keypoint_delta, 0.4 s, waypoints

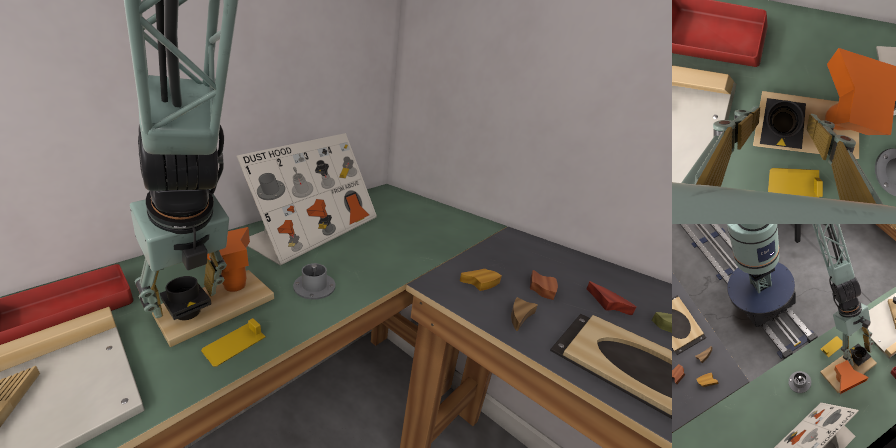R -295 420 543, -28 90 33, 76 0 65, 92. Camera 487, 0 44 90, 100 -1 0

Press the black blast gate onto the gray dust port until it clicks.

R501500500529499525470500474
